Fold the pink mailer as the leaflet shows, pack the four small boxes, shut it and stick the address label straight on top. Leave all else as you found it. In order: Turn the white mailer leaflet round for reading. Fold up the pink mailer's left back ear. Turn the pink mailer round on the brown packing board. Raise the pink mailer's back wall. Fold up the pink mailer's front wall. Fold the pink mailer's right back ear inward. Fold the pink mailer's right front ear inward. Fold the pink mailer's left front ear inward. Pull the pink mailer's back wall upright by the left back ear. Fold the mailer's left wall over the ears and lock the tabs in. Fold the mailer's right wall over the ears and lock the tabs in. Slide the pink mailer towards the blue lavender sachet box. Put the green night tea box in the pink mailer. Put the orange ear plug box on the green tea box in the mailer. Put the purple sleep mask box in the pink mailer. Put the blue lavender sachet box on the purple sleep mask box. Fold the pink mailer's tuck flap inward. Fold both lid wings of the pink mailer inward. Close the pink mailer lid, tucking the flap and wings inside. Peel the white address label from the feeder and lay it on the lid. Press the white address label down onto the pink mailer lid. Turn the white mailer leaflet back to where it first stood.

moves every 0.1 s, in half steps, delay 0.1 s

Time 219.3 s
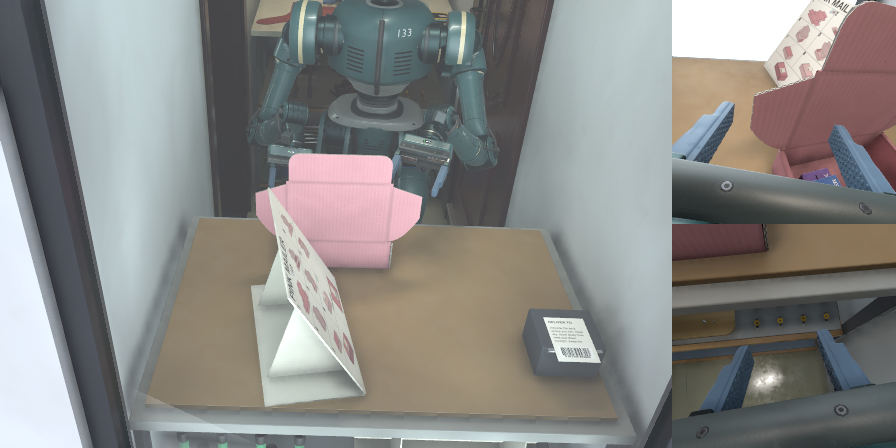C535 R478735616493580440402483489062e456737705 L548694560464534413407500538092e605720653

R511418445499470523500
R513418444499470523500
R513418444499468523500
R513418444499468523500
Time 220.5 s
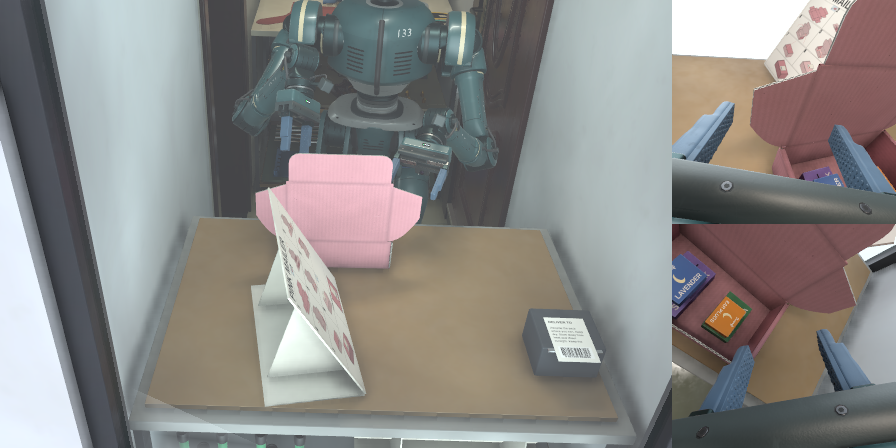C535 R485684581496574433449441438062e453700657 L548694560464534413407500538092e605721654

R516442421499468523500
R516444419497468523500
R516444419497468523500
R518444419496470521500
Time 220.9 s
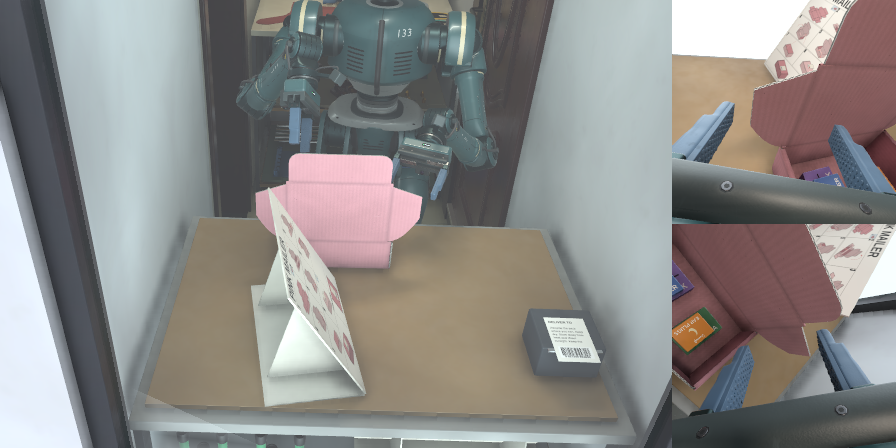C535 R489672565499573432475434429062e458684649 L548694560464534413407500538092e605721654

R518446419497470523500
R515448423496472521500
R508466451499482513500
R504488481499492504500
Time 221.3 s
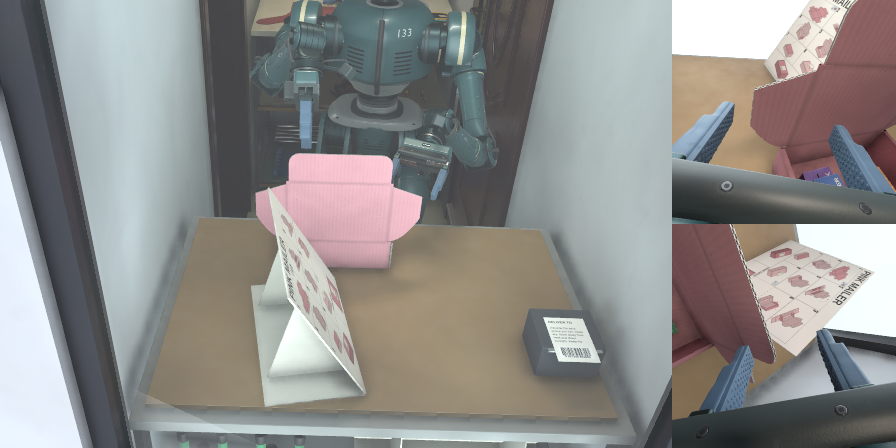C535 R492661549502572431500431428062e467666645 L548694560464534413407500538092e605721654

hold
R500502500
hold
hold
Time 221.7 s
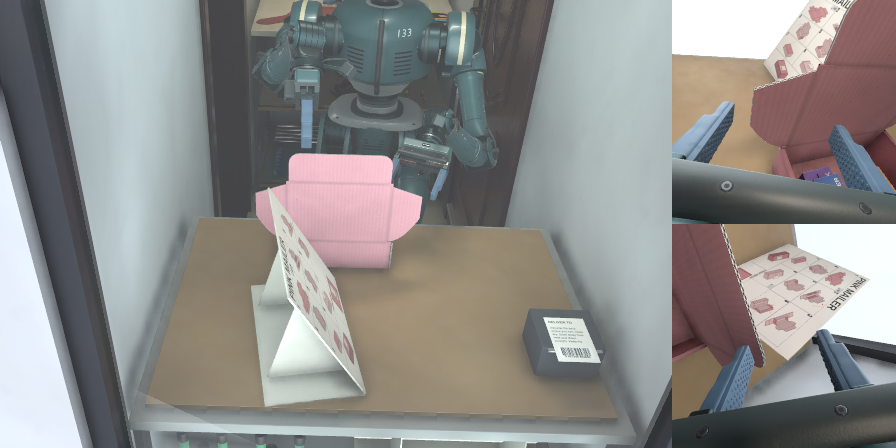C535 R492660548503572431502431428062e469663644 L548694560464534413408500538092e605721654

hold
L500498500
hold
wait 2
Re508506498
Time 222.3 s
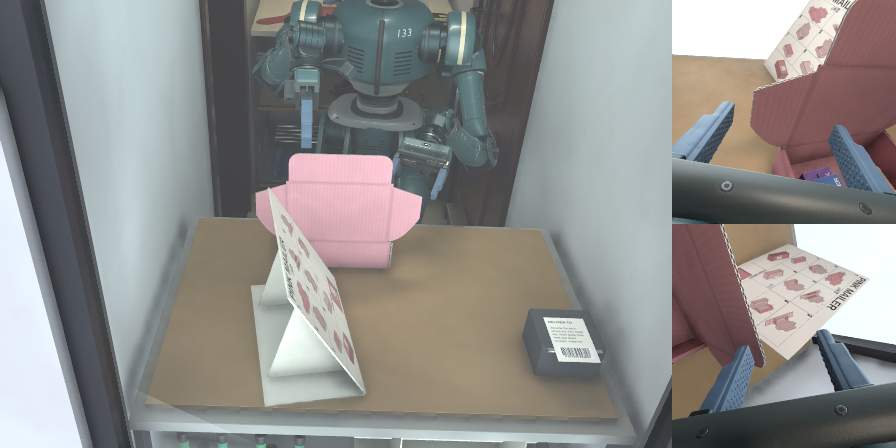C535 R492660548503572431502431428062e469663644 L548694560464534413408500538092e605721654

Re518512496
Re527516494
Re528518496
Re532516497 Le500502500
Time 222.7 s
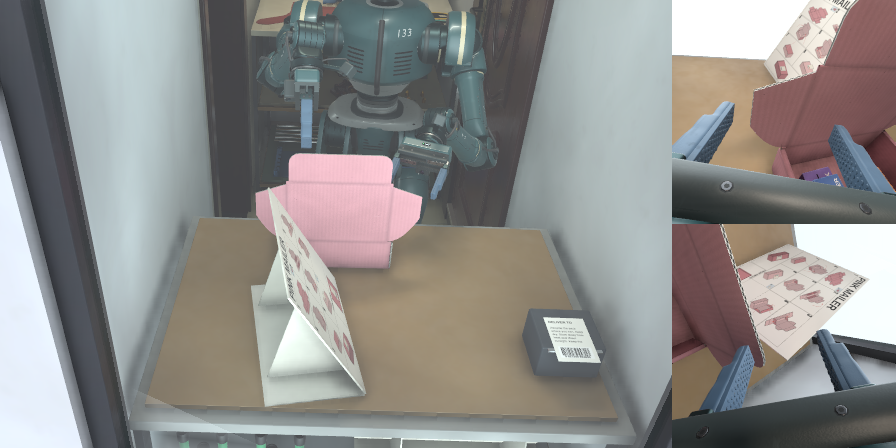C535 R492660548503572431502431428062e472665644 L548694560464534413408500538092e605720654

Re532514497 Le498500500
hold
hold
R500500500
